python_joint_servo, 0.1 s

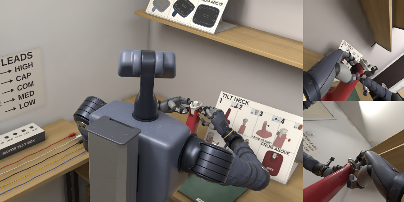R joints 53 16 -66 54 8 72 39, 584 52 245, 20 98 0, -29 6 95, 27, tips 16 18 106, 16 76 107, 6 44 74, -10 40 66, -21 39 59. L joints 28 24 -14 80 117 -56 5, 593 112 245, -20 -98 0, -97 20 -17, 32, tips 15 -23 124, 24 -70 125, 6 -70 125, -10 -40 66, -21 -39 60. Torso joints 655. Base. Camera -828 -550 1110, 75 46 -47, 54 -84 5
right.servo_j([0.920, 0.287, -1.158, 0.940, 0.145, 1.260, 0.674])
right.gripper.move(0.027)
right.move_thumb(0.016, 0.018, 0.106)
right.move_index(0.016, 0.076, 0.107)
right.move_middle(0.006, 0.044, 0.074)
right.move_ring(-0.010, 0.040, 0.066)
right.move_little(-0.021, 0.039, 0.059)
left.servo_j([0.492, 0.426, -0.236, 1.398, 2.038, -0.983, 0.080])
left.gripper.move(0.032)
left.move_thumb(0.015, -0.023, 0.124)
left.move_index(0.024, -0.070, 0.125)
left.move_middle(0.006, -0.070, 0.125)
left.move_ring(-0.010, -0.040, 0.066)
left.move_little(-0.021, -0.039, 0.060)
torso.move(0.655)
base.move(0.000, 0.000, 0.000)

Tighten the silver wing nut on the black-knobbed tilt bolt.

right.servo_j([1.034, 0.241, -1.194, 0.788, -0.033, 1.462, 0.430])
right.move_index(0.016, 0.075, 0.107)
left.servo_j([0.579, 0.600, -0.421, 1.502, 1.899, -0.918, 0.676])
left.move_thumb(0.015, -0.024, 0.124)
left.move_index(0.024, -0.069, 0.125)
